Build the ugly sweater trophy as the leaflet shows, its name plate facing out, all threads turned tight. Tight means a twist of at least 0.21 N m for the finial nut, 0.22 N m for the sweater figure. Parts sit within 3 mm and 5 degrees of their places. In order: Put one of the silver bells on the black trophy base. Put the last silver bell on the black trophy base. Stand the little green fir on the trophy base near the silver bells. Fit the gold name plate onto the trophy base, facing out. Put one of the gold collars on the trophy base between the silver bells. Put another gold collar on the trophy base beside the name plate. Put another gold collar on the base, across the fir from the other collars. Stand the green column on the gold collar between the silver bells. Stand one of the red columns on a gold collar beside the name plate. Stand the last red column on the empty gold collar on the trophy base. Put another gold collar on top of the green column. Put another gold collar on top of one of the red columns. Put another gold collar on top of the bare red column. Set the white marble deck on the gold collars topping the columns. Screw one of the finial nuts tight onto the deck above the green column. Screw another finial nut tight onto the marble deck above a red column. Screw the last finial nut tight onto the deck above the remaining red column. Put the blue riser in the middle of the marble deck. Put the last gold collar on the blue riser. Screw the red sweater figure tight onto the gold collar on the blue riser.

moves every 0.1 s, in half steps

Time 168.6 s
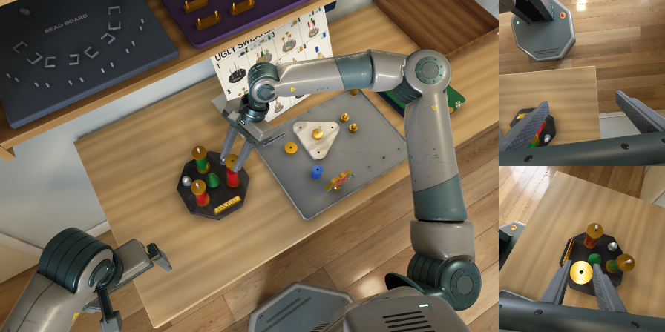C565 R485720355467589469433501574041e594657376 L443688273500600500416500445128e412636195

hold
hold
hold
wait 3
R504500501
hold
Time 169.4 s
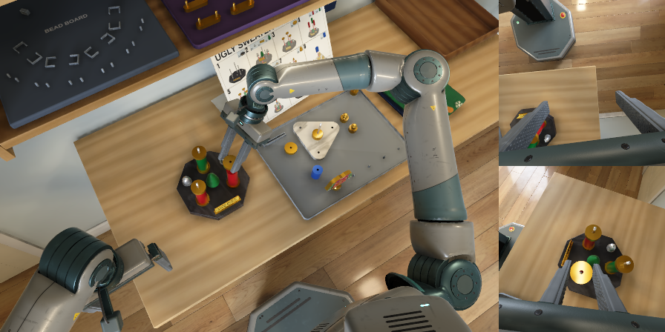C565 R485721355466589469433500574041e593657376 L443688273500600500416500445128e412636195

hold
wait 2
R503502500
R503508500
R503512500
R503514500
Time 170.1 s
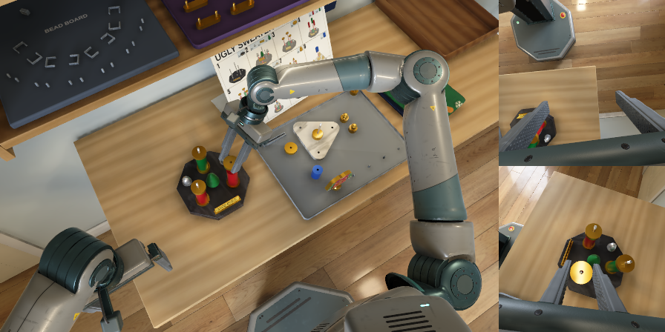C565 R485722355466589469433500574041e593658376 L443688273500600500416500445128e412636195

R503516500
R503516500
R503514500
R501512498
R501508498
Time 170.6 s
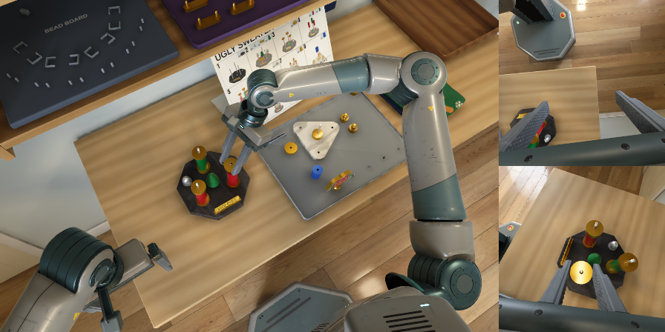C565 R485725355466589469433500574041e593660377 L443688273500600500416500445128e412636195

hold
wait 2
R501502498
R501500496
hold
hold
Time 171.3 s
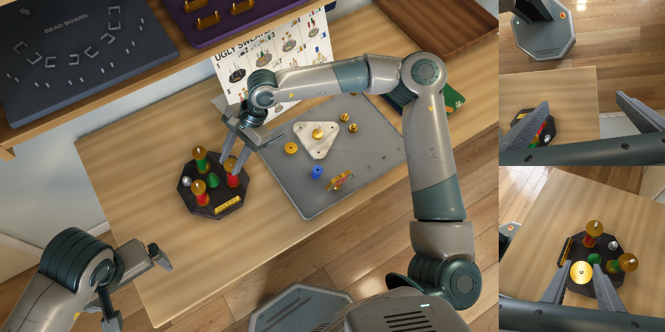C565 R485725355466589469433500574041e593660377 L443688273500600500416500445128e412636195

hold
R501498498
R501500498
R503502500
hold
hold
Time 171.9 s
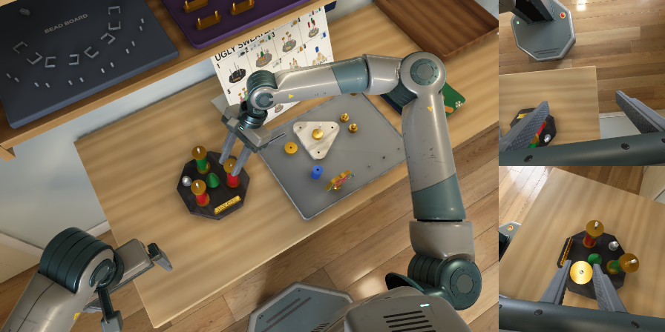C565 R485726355466589469433500574041e593660377 L443688273500600500416500445128e412636195

hold
R503510500
R503522500
R503528500
R503526500
